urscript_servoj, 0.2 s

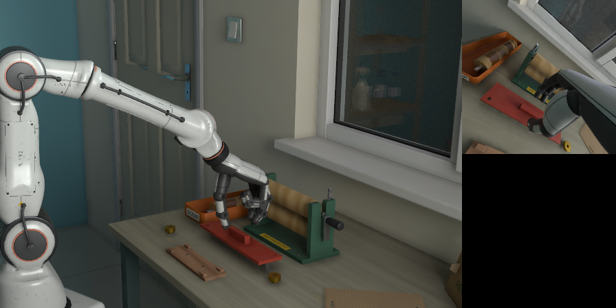R joints 32 -5 122 5 31 -26, 528 -241 849, 1 0 -100, 92 -39 1, 58, tips 21 26 176, 34 106 178, 9 106 178, -14 57 94, -31 56 84. Torso joints 312. Base. Camera -837 -1188 1485, 78 56 -27, 58 -81 1
servoj([0.5583, -0.0874, 2.1237, 0.0880, 0.5359, -0.4613])
rq_move(146)
set_thumb([0.021, 0.026, 0.176])
set_index([0.034, 0.106, 0.178])
set_middle([0.009, 0.106, 0.178])
set_ring([-0.014, 0.057, 0.094])
set_little([-0.031, 0.056, 0.084])
set_torso([0.312])
set_base([0.000, 0.000, 0.0000])

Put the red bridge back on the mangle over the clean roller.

servoj([0.5588, -0.0888, 2.1386, 0.0928, 0.5281, -0.4644])
rq_move(145)
set_index([0.034, 0.107, 0.178])
set_middle([0.009, 0.107, 0.178])
set_ring([-0.014, 0.058, 0.094])
set_little([-0.030, 0.056, 0.084])
set_base([0.000, 0.000, 0.0001])
